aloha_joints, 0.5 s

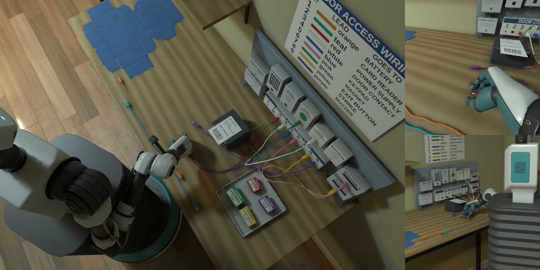R joints -24 3 131 7 -57 44, 358 -200 18, 29 49 -82, 86 -51 0, 9, tips 15 30 125, 16 63 125, 6 44 74, -10 40 66, -21 39 60. Torso joints 387. Base. Camera 44 -552 1216, 30 21 -93, 47 -88 -5
[-0.420, 0.059, 2.295, 0.121, -0.999, 0.772, 0.09, 0.015, 0.030, 0.125, 0.016, 0.063, 0.125, 0.006, 0.044, 0.074, -0.010, 0.040, 0.066, -0.021, 0.039, 0.060, 0.387, 0.000, 0.000, 0.000]

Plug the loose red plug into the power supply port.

[-0.450, 0.131, 2.286, 0.143, -0.954, 0.826, 0.09, 0.015, 0.030, 0.125, 0.015, 0.063, 0.125, 0.006, 0.044, 0.073, -0.010, 0.041, 0.066, -0.021, 0.039, 0.060, 0.387, 0.000, 0.000, 0.000]
